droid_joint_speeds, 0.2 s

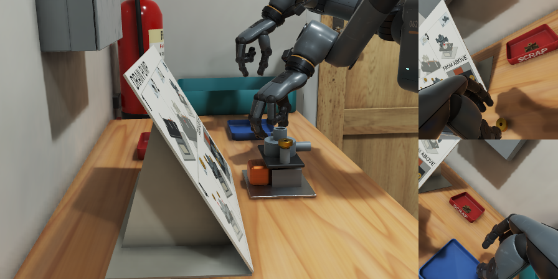R joints 71 90 -54 120 -102 72 -128, 508 -191 171, -1 0 -100, 100 0 -1, 14, tips 17 26 124, 25 67 125, 6 44 75, -13 40 66. L joints 121 49 -122 127 65 -64 129, 533 51 69, 1 0 -100, -93 -36 -1, 37, tips 17 -20 124, 26 -74 124, 6 -74 124, -13 -40 67. Torso joints 515. Camera 858 1060 341, -18 -95 -27, -98 19 -2

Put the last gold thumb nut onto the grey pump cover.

[-0.01, 0.02, 0.00, -0.01, 0.01, -0.02, -0.02, 0.86, 0.000, 0.000, 0.000, 0.000, 0.000, 0.000, 0.000, 0.000, 0.000, 0.000, 0.000, 0.000, 0.01, -0.15, -0.07, -0.05, 0.04, 0.01, 0.17, 0.62, 0.000, 0.000, 0.000, 0.000, 0.000, 0.000, 0.000, 0.000, 0.000, 0.000, 0.000, 0.000, -0.004]
